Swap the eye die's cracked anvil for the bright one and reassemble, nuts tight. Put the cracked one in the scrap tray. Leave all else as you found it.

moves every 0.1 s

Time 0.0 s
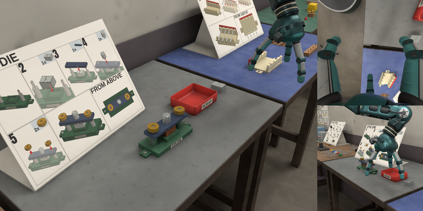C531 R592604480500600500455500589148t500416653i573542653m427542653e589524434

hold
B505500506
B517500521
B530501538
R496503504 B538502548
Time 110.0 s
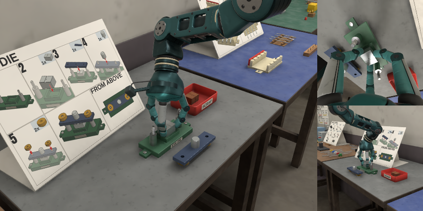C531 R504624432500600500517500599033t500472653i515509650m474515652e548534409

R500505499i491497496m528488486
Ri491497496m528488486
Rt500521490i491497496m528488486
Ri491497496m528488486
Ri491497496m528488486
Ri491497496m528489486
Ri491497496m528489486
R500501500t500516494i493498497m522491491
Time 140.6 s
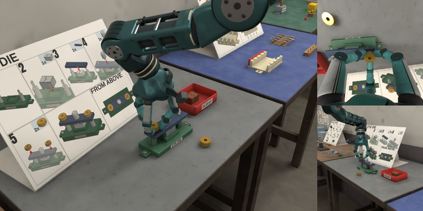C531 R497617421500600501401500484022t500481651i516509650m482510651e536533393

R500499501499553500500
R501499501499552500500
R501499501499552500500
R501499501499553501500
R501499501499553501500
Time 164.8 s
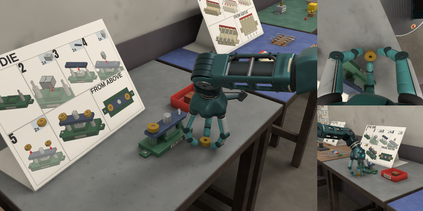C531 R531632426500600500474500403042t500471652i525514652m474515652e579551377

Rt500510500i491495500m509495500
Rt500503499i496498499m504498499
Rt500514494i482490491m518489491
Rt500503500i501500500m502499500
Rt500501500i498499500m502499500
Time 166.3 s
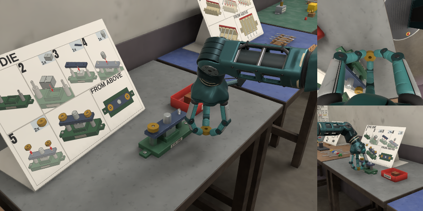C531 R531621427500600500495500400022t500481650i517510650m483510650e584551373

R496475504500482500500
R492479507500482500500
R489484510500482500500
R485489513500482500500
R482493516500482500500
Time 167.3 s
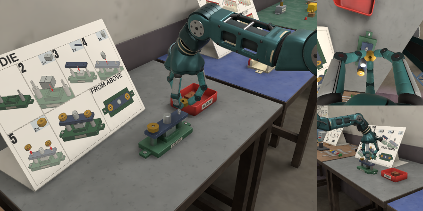C531 R516610441500600500557500418022t500481650i517510650m483510650e575550382

R494506505500495500500
R498506502
hold
R500501500
hold
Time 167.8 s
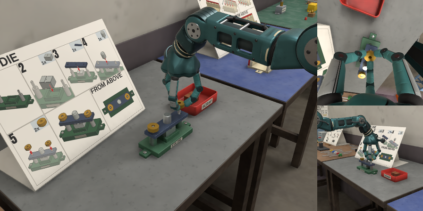C531 R514613442500600500561500421022t500481650i517510650m483510650e573550384

hold
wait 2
R501501499
R501502499
R500503500
R500504500
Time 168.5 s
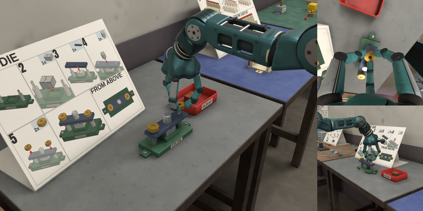C531 R514614442500600500561500421022t500481650i517510650m483510650e573550384

R500504500
R500504500
hold
hold
hold
R500502500
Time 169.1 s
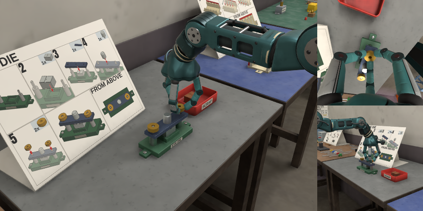C531 R514615442500600500561500421022t500481650i517510650m483510650e573550384

R500504500500501500500
R500504500500508500500i463479468m537480470
R500502500500518500500
R500501500500530500500
R500502500500541500500
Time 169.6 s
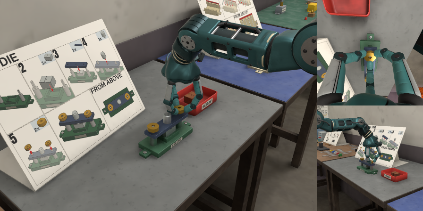C531 R514616442500600500531500405022t500481650i516509650m483510650e571549384

R500502500500548500500
R500502500500552499500
R500502500500553499500
R500502500500554499500i463480468m537480470
R500502500499554500500i463480468m537480470
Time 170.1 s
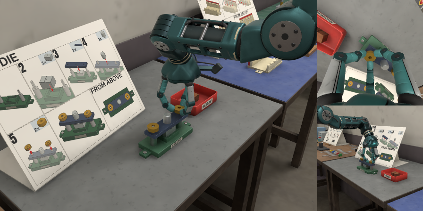C531 R514616442500600501438500421022t500481650i516509650m483510650e558545391

R500502500499554500500i463480468m537480470
R500502500499554499500i463480468m537480470
R500502501499554499500i463480468m537480470
R500502501499554500500i463480468m537480470
R500501501499554500500i463480468m537481470
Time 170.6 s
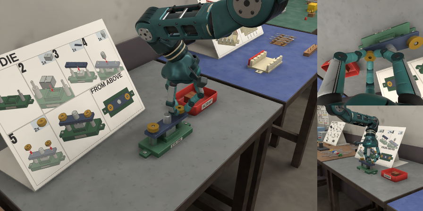C531 R514616442500600501400500510021t500481650i516509650m483510650e545535404

R500501501499554500500i463480468m537481470
R500502501499554501500i463480468m537481470
R500501501499554501500i463480468m537481470
R500501501499554501500i463480468m537481470
R500502501499554501500i463480468m537481470
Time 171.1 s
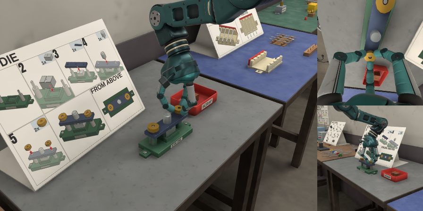C531 R514617442501600501455500589021t500481650i516509650m483510650e545530414

R500502501500554501500i463480468m537481470
R501502501500554501500i463480468m537481470
R501502501500554502500i463480468m537481470
R501502501500555501500i463480468m537481470
R501502500500554501500i463480468m537481470
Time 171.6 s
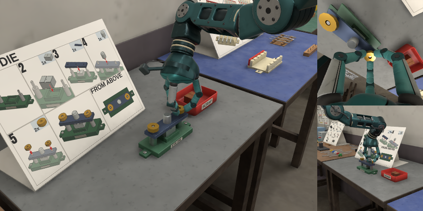C531 R514617442501600500552499586021t500481650i516509650m484510650e559539407

R501502500500554501500i463480468m537481470
R501502500500554501500i463480468m537481470
R501502500501554501500i463480468m537481470
R501502500501554501500i463480468m537481470
R501502500501553501500i463480468m537481470
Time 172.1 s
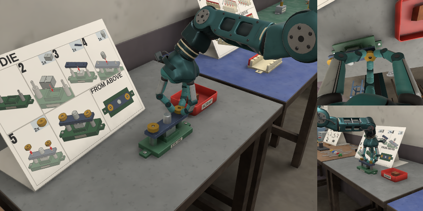C531 R514617442501600499600499502021t500481650i516509650m483510650e570547393

R501502500501551501500i463480469m537481470
R501502500501545501500i463480469m537481470
R501502500501536500500i463480469m537481470
R500501500501524500500i463480469m537481470
R500501500501511500500t500528483i463480469m537481470
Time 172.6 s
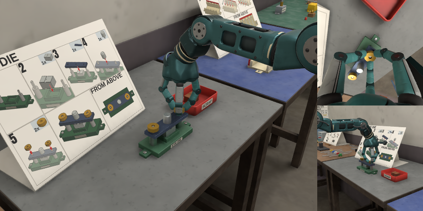C531 R514617442500600500581500441021t500481650i516509650m483510650e574549385

Ri463480469m537481470
Ri463480469m537481470
Ri463480469m537481470
Rt500515493i479489487m521489488
Rt500499500i499500500m501500500
R500500500500499500500i501500500m499500500
R500499500500498500500t500499500i501500500
R501499500500492500500t500499500i501500500m499501500
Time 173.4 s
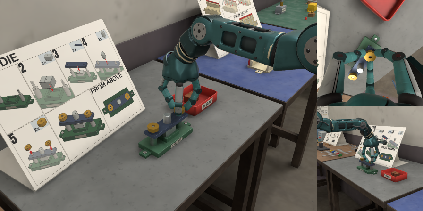C531 R514616442500600500582500442026t500478650i519511651m481511651e574550384

R500498500500482500500t500498500i501501500m499501500
R500498500500470500500t500497499i502501499m498501499
R500498500500459500500
R500498500500452500500t500499500
R500498501500448500500i501500500m499501500
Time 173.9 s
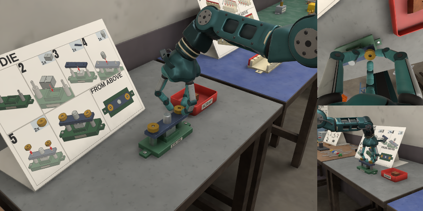C531 R514615442501600501600499508031t500475650i520512650m479512650e572548390

R500499501499446500500t500499501i503502501m498501501
R499499501499445500500t500497502i504502502m497502502
R500499501499445500500t500496502i504502502m496502502
R500500501500445500500
R500500501500445499500i502501501m498501501
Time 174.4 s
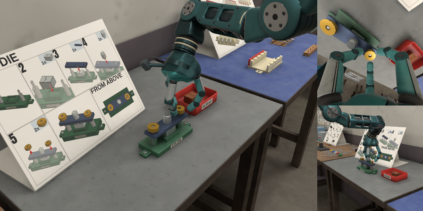C531 R514615442499600501544500590040t500472652i524514652m476514652e562542405

R500500500500446499500
R499499500500446499500t500499500
R499500500500446499500
R500500500500445499500
R500499500500445499500
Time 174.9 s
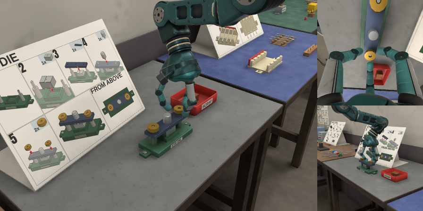C531 R514615442499600500445499584041t500471652i525515652m475514652e548532413

R500499500500445499500
R500500500500445499500
R500500499500446500500
R499501499501446500500
R499502500501445500500
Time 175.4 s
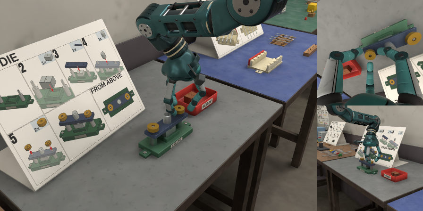C531 R514615442500600500400500496041t500471652i525514652m475514652e545534405

R500502499500445500500
R500502499500446500500
R500502500501446500500
R500502500501449501500
R501502499501459501500
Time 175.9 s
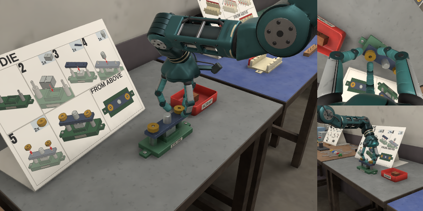C531 R514616442500600499447500415042t500471652i525515652m475514652e557544392

R501502499501472501500
R500501500500486500500
hold
hold
hold
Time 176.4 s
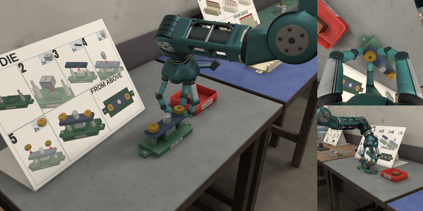C531 R514617442501600500464500407042t500471652i525515652m475514652e561546389

R500500500500501501500t500504500i496498500m504498500
Rt500509500i491495500m508495500
R500501500500502500500t500503499i495497498m505497498
R500501500500505500500t500515494i481489490m519489490
R500500500500514500500t500503500i497498500m499500500
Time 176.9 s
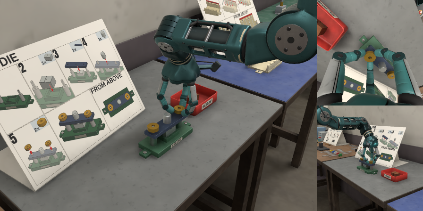C531 R514617442500600500458500409025t500479650i517510650m482511651e561546389

R500499500500525500500t500497501i501501501m499501501
R500499500500539500500t500510496i484491492m516491492
R499500500500549500500t500524486i469482477m532481477
R499500501500554499500t500532480i462478467m539478467
R500499501499555499500i464479468
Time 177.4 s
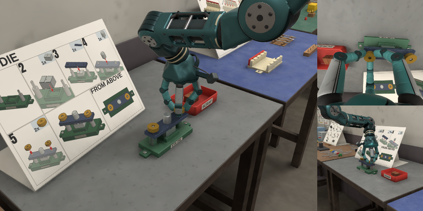C531 R514617442500600500405500470022t500480650i516509650m483510650e550539398

R500499501499555500500m537479469
R500499501500555500500t500529481i464479469
R500499501500555500500t500529482
R500500501500556500500t500528482m538478468
R500499501499555499500
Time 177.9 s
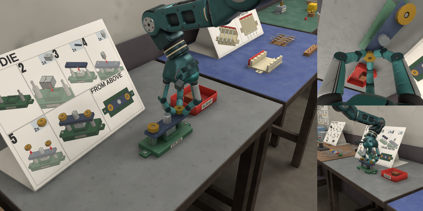C531 R514617442500600501425499566022t500481650i516509650m483510651e543530411

R501499501499555500500
R501499501500555501500
R501499501500555501500
R501499501500555501500
R501499500500555501500
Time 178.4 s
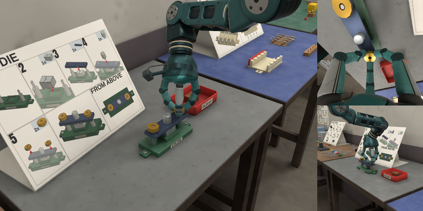C531 R514617442501600500517499598022t500481650i516509650m483510651e554535411

R501499500500556501500
R501499500500556501500
R501499500500555501500
R501499500501555501500
R501499500501555501500
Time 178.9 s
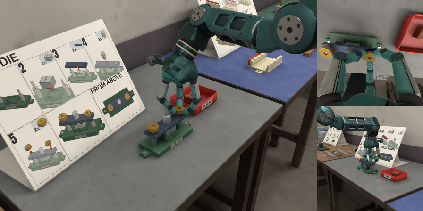C531 R514617442501600499594499535021t500481650i516509650m483510651e567545398

R501499500501555501500
R501499499501553501500
R501499499502550500500
R500499499502543500500
R500499500501534501500
